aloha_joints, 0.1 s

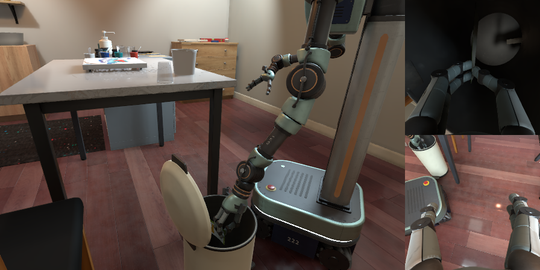R joints -16 46 90 96 -65 0, 400 -327 608, 26 69 -67, 94 -33 3, 126, tips 0 -75 146, 12 74 147, -12 74 147. L joints -8 18 33 -18 -14 74, 209 506 285, 20 36 -91, -57 -71 -41, 0, tips 0 6 144, 12 -6 146, -12 -6 146. Torso joints 542. Camera -26 1046 896, 47 -79 -39, -86 -52 2
[-0.146, 0.310, 0.577, -0.321, -0.250, 1.290, 0.00, 0.000, 0.006, 0.144, 0.012, -0.006, 0.146, -0.012, -0.006, 0.146, -0.271, 0.805, 1.577, 1.679, -1.126, 0.002, 1.00, 0.000, -0.075, 0.146, 0.012, 0.074, 0.147, -0.012, 0.074, 0.147, 0.542]

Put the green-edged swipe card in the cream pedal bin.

[-0.124, 0.304, 0.537, -0.372, -0.241, 1.341, 0.00, 0.000, -0.004, 0.139, 0.012, 0.004, 0.142, -0.012, 0.004, 0.141, -0.271, 0.805, 1.576, 1.680, -1.126, 0.001, 1.00, 0.000, -0.075, 0.146, 0.012, 0.074, 0.147, -0.012, 0.074, 0.147, 0.542]
